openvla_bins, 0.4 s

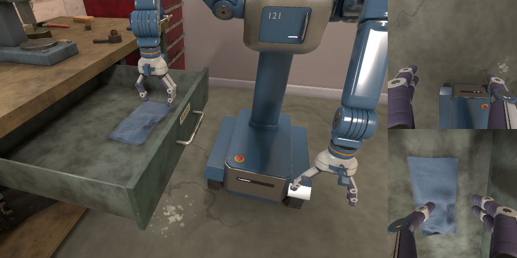R -124 -102 782, 3 81 59, 96 15 -25, 70, tips 0 -42 146, 12 44 147, -12 45 147. L 367 181 661, 1 83 55, -95 -16 25, 126, tips 0 75 145, 12 -74 147, -12 -74 147. Camera 1085, -3 -81 -59

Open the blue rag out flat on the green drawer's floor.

130 129 146 127 135 130 99 128 134 128 128 121 128 128 121 128 128 128 128 128 128 128 255 128 128 128 128 128 128 128 128 128
